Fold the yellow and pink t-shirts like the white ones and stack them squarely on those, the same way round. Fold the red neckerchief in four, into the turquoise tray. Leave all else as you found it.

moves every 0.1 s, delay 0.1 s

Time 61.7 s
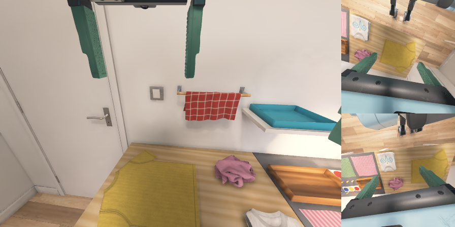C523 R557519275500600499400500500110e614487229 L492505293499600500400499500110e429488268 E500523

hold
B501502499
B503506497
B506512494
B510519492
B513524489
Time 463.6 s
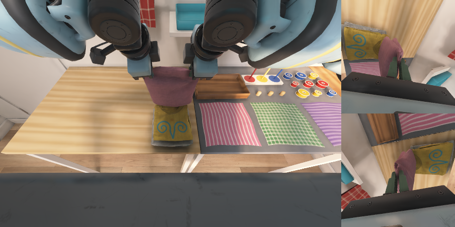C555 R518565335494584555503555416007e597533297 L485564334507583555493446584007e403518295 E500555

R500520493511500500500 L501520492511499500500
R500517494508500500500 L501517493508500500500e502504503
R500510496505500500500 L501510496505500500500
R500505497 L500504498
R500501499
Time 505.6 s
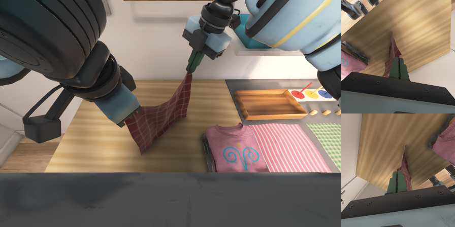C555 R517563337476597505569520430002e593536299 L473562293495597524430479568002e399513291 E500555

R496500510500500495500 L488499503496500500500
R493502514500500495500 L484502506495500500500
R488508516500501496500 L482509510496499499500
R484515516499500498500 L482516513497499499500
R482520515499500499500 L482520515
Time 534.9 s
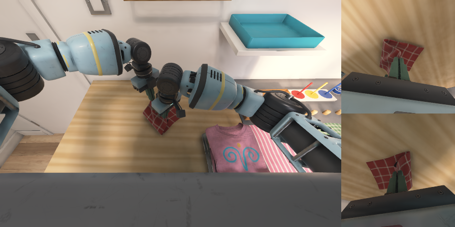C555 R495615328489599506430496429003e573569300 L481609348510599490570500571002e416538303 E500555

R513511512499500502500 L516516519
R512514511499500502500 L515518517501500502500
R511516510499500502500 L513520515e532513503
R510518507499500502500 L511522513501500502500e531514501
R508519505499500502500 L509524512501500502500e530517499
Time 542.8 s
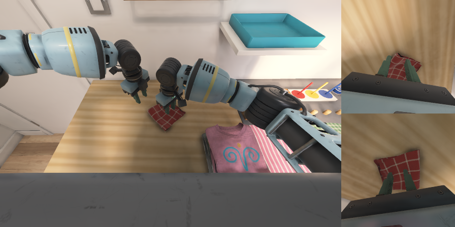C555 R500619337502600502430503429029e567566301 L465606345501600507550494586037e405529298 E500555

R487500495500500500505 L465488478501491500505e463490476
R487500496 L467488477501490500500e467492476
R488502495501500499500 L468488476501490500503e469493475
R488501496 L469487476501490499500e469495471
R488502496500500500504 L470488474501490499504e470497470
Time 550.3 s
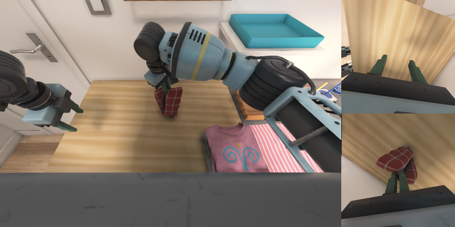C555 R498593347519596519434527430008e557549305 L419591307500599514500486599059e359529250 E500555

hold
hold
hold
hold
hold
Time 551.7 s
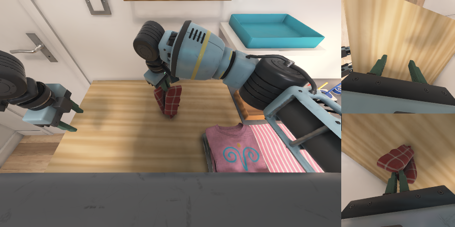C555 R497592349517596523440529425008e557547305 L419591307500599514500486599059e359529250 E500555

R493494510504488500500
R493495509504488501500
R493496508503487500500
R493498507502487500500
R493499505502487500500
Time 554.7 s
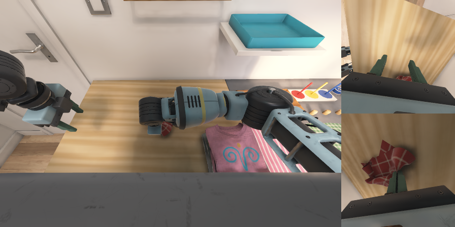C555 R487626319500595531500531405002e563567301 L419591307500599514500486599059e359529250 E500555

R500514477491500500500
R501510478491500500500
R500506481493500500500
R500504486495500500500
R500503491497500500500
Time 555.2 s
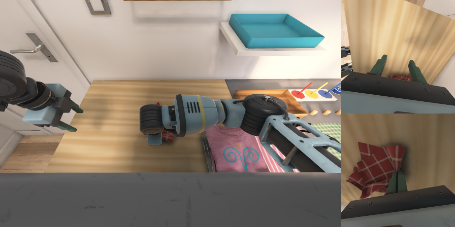C555 R486631308500598518500518402002e563572299 L419591307500599514500486599059e359529250 E500555

hold
hold
R500500500
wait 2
R500500500500500500505
hold
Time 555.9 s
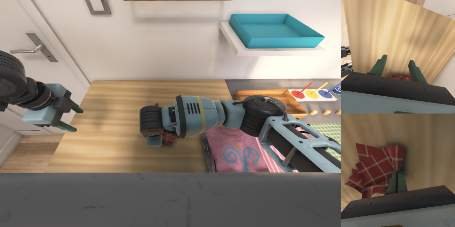C555 R487632307500598517500517402005e563572299 L419591307500599514500486599059e359529250 E500555

R500500499500500500510 L500500501
R500499498 L501500502
R500499498500500500509 L502501503500501501500
R500498498 L504502505500502501500
R500496498500500500506 L506502508500503500496
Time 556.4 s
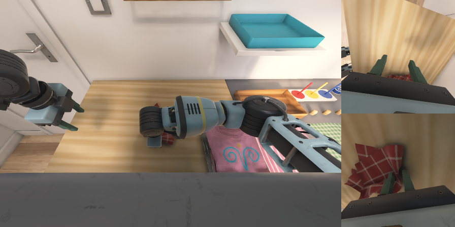C555 R487631306500598517500517402024e563572299 L420591308500599514501486599059e360528252 E500555

R500491498499499500500 L511504513499506500500
R501485498499499500503 L517506517498508501496
R502480499499499500500 L524508524498511502500e523486537
R503477499498498500500e502486505 L529510529497513502500
R503478499498497500500 L531511530497514501500
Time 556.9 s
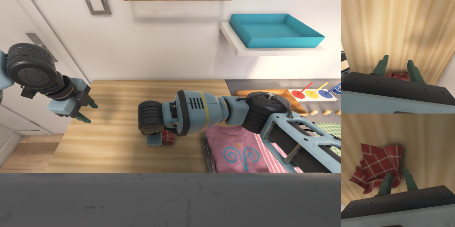C555 R487624305500599516502516401033e564569300 L429594317500599511516489598052e367524263 E500555

R504480500498497499500 L531511528498514501495
R507485502498496499500 L530511526498514501500
R510487505498494500503 L529510525499514501500
R514490507498492500500 L529511525499514501500
R516490509498491500500 L530511524499515501496
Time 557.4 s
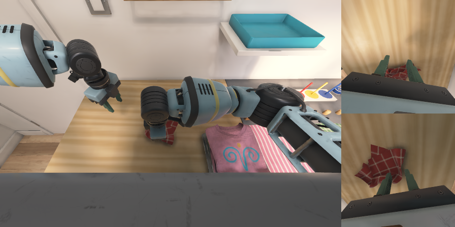C555 R492614307499599512512512401036e569563302 L447601333500600506543494590047e387524286 E500555

R518491511498489500500 L530512523499515501500e533505524
R520492512498488500500 L530512522499515501500
R520493513498488500500 L530513522499514502500
R519494513499488500500 L529514521499514502496
R518496513499487500500 L528516519499514501500
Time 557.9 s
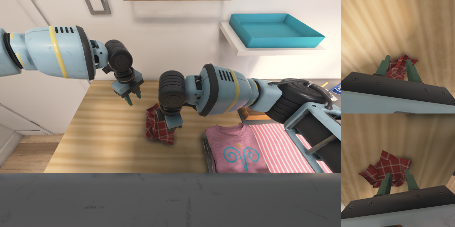C555 R502610313497600508533508406036e580559301 L464608345498600504567499575039e406529298 E500555

R517496512499487500500 L527517518498514501500
R517497512499486500500 L527520517497513501500
R517497512499485501500 L526522515497512501500
R516498512499486501500 L523521513498511501500e536517508
R513499511500487501500 L520519511498510501497
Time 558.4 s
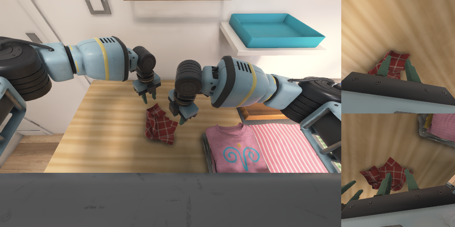C555 R511608320494600504556507418036e589557299 L478618354497600499582503557039e425540305 E500555

R509500508500491500500 L514514508498507501500
R506500504500494500500 L508509504499504501500
R503499502 L503503503
hold
hold
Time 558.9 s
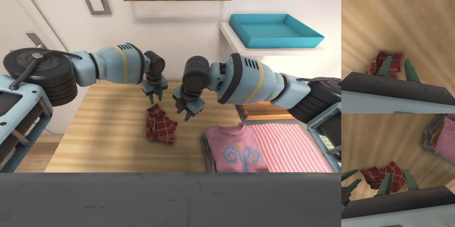C555 R514608322493600504564507424036e592557299 L482623356495600497586505550036e433544305 E500555

hold
L500501499501501499500
L501503497501501497500
L501506496502502496500
L502510495503503495500
L502513495503502495500
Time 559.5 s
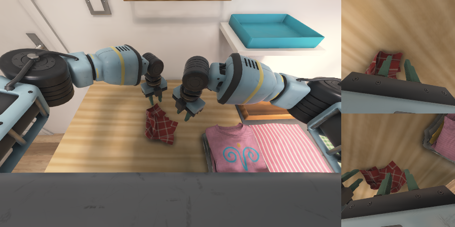C555 R514608322493600504564507424036e591557299 L483625355500600500588500548036e428545305 E500555

L501514497
L500513499501500498500
L500512499
L500509499
L500506500
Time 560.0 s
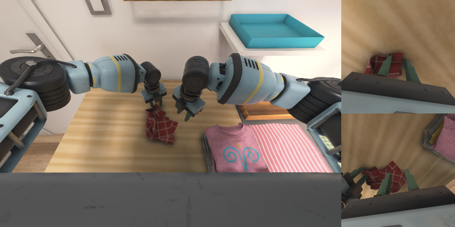C555 R514608322493600504564507424036e591557299 L483631354504600502588495547036e426548304 E500555

hold
L500501500
hold
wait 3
L499501500500500500495
L498501499500500499490
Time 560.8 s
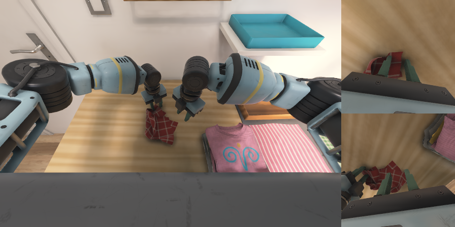C555 R514608322493600504564507424036e591557299 L483633354504600502588495547036e426549305 E500555

L497501499
L498501499500500500494
L498501499
L498501498500500500496e498496500
L497501498
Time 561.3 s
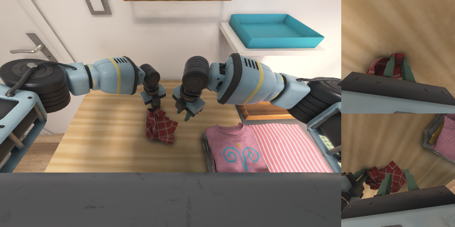C555 R514608322493600504564507424036e591557299 L482633353504600502588495547020e425549304 E500555

L497500499500500500495
L497500499
L498500499500500500496
L498500499
L498500499500500500495
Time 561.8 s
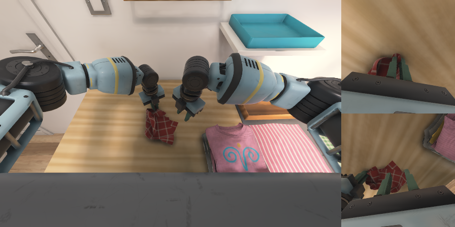C555 R514608322493600504564507424036e591557299 L481633352504600503588495547009e424548304 E500555

L497500499500500500495
L498500499
hold
hold
hold
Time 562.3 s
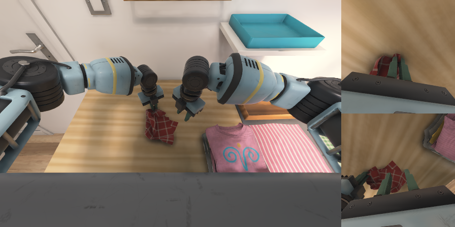C555 R514608322493600504564507424036e591557299 L480633352504600503588495547008e423547304 E500555

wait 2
L499497499
L499493499500499500500
L499486498499498500500
L498480496499496501500
L497478494499494501500
L497478493499492500500
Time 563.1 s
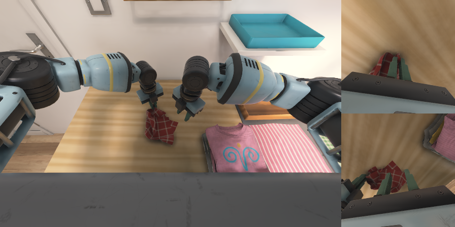C555 R514608322493600504564507424036e591557299 L479626350504600502586496551008e420543304 E500555

L496480492500489499500e488483497
L495481490500487499500e487482496
L494483488500485499500e485485495
L493484488500484498500e483487494
L493486487500483498500e484488494
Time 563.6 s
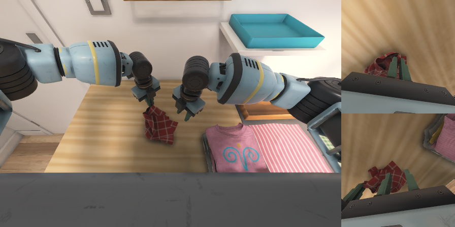C555 R514608322493600504564507424036e591557299 L476615345505600503572494570008e412534301 E500555

L492486487500481498500e484488493
L492488486499481498500e485489493
L493489486499482498500
R500501500 L493491486500483499500
L493490487500484499500
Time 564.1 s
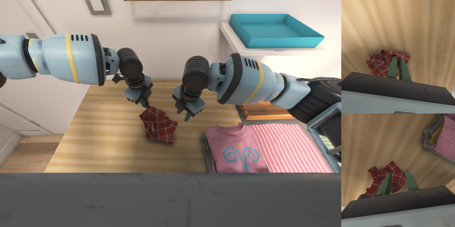C555 R514608322493600503564507424036e591557299 L472609338507600505544492590007e404528297 E500555

L494490486500484499500
L494491486500484499500
L493492486501484499500e489489492
L493492485501484499500e490489492
L493492485500484499500e490490492
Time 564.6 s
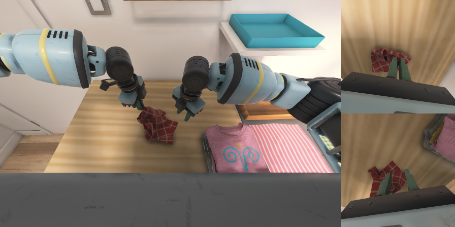C555 R514608322493600503564507424036e591557299 L468604330507599509515490598007e398523293 E500555

L493493485500484498500
L493494484501484498500
L494494484501485498500
L494495486501486499500
L495497488500488499500
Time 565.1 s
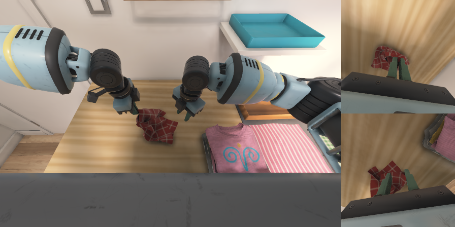C555 R514608322493600504564507424036e591557299 L465600323507599512488489599007e392520289 E500555

L496498491500491499500
L498499494500495499500
hold
L500500500500499500500
hold
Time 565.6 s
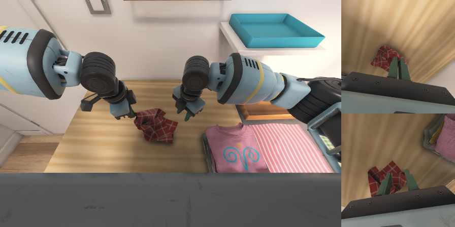C555 R514608322493600504564507424036e591557299 L463599318507599513474489596005e390520287 E500555

L500500500
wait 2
R499500501500502500500
R498500502500504500500
R497500504499507500500
R496501506499510500500
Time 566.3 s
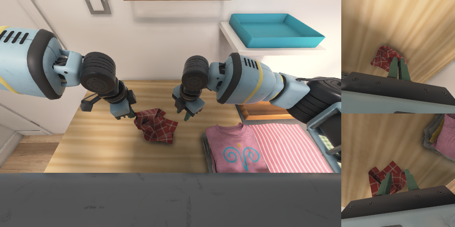C555 R514608323493600504562507422036e591557299 L463599318507599514473489596005e390520287 E500555

R494501508499513501500e493498503
R492502509498515501500
R492502509498516500500
R492502508499516500500
R491503509499516500500
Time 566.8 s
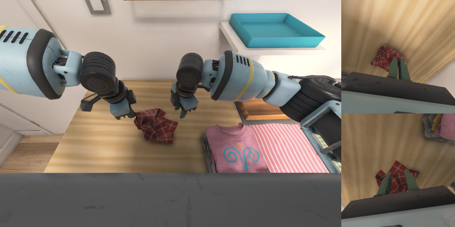C555 R510609327494600503538505408036e585557300 L463599318507599514473489596005e390519287 E500555

R491504509498515501500
R491504509498515501500
R491504509498516500500
R489505509498516500500
R489506509498515500500
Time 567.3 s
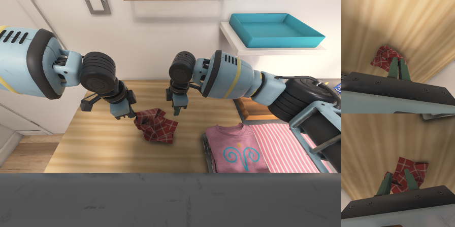C555 R505611332494600501510502400036e578559302 L463599318507599514473489596005e390519287 E500555

R489506509499515500500
R490505509499516500500
R489506509498516500500
R488507509498516499500
R486509510498517499500
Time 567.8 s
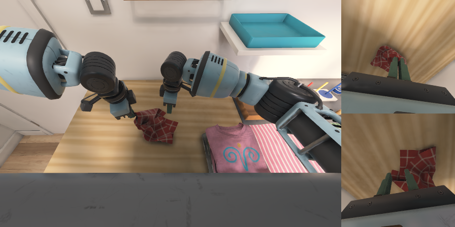C555 R499614337495600500480499402036e569561302 L463599318507599514473489596005e390519287 E500555

R485510511497518499500
R484513511497518499500e474501499
R485515510497517498500
R488517508498514499500
R492518505499510499500
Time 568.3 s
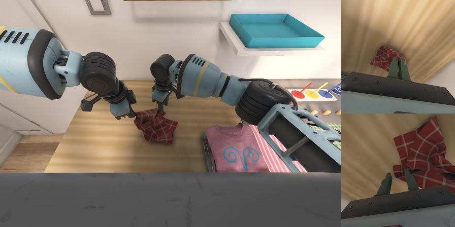C555 R492620342497600496452495412036e558562302 L463599318507599514473489596005e390520287 E500555

R496518503500506500500
R498517501500503500500
R500513500
R499508500
R500504500
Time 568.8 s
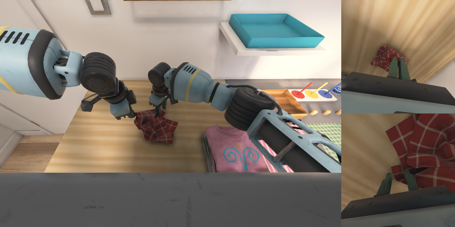C555 R490630344497600495443495418036e552567300 L463599318507599514473489596005e390520287 E500555

hold
hold
hold
R500502501
R500504501
R500508501
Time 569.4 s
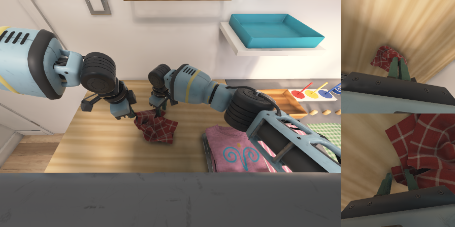C555 R490631344497600496443495418036e552567300 L463599318507599514473489596005e390520287 E500555

R500509502
R500508502
R500505501
R500503500
hold
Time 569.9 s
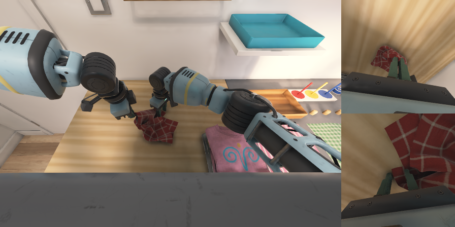C555 R490634345497600496443495418036e551568300 L463599318507599514473489596005e390520288 E500555

hold
R499503499500500500496
R499503498500500500492
R498503497
R498503497499500500494
R497503496
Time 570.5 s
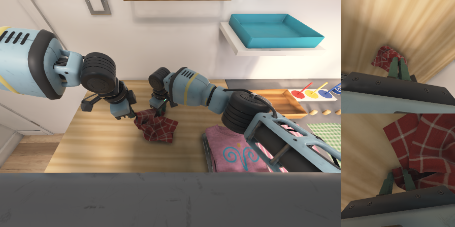C555 R489634345497600496443495418028e551568300 L463600318507599514473489596005e390520288 E500555

R498503497500500500496
hold
R499503498500500500496
R499503497
R499503497500500500496
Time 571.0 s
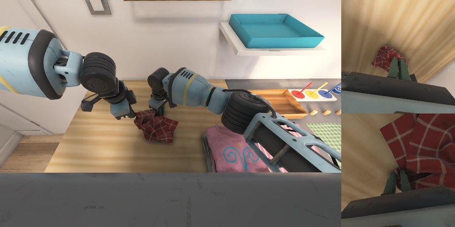C555 R488634343497600495443495418013e550569300 L463600318507599514473489596005e390520288 E500555

R499503497
R499503498500500500497
R498503497
R498503497
R498503497
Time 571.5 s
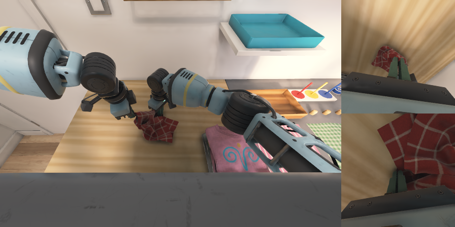C555 R488634342497600496443495418002e551569300 L463599318507599514473489596005e390520288 E500555

R498503497
hold
hold
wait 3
R500500499500499500500 L499500500
R501496500500498501500
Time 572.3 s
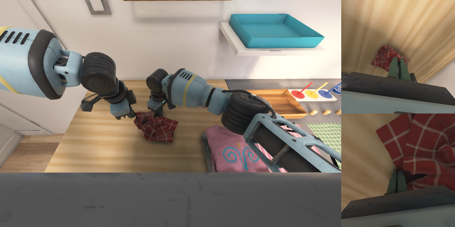C555 R487634342497600496443495418002e551569300 L463599318507599514473489596005e390520288 E500555

R502488503501495501500 L498498499
R503479504502493501500 L498497499500499500500
R504474504502491501500e510485506 L498495498500498499500
R505472504502488502500e512484506 L498494497500497499500
R506472502502487502500e514485505 L499493496500497500500
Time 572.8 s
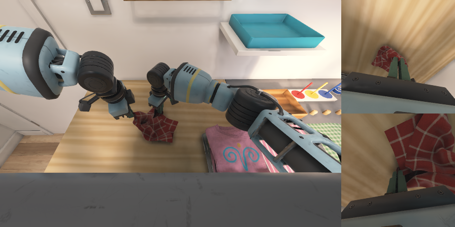C555 R489624343496600498454496411002e555563302 L462598318507599514471489595005e388519286 E500555

R507473501502486502500 L500492495500497500500
R509474500502485502500 L501490493500496500500
R510474500502484502500 L501488492500495501500
R512474500502483502500 L501486491500494501500e504487497
R512475500503483502500 L502485490500494501500
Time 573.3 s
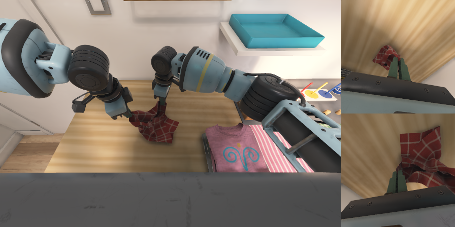C555 R493611344492600500477498403002e562558303 L462593315506599514465488593005e388516285 E500555

R513475500503483502500 L502484490500493501500
R513475500503483502500 L502484489500493501500
R512475500503483502500 L502483489500494501500
R512474500503483501500 L502484489500494501500
R512474499503484501500 L504483490501494501500
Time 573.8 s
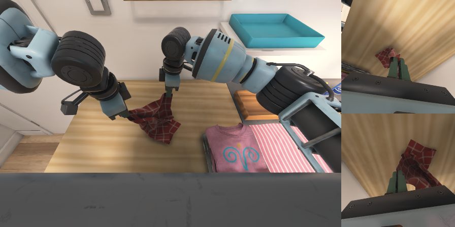C555 R500596343488599502513504401002e573551304 L463583308502599515453487587005e389509282 E500555

R512473498503484501500e515485499 L505483490500493501500
R513474496503484501500e516485499 L506481489500493501500
R513474496504485501500 L507481489500493500500
R513474495504485501500 L508481489500494500500e508485496
R512472495503485501500 L508480489501494501500
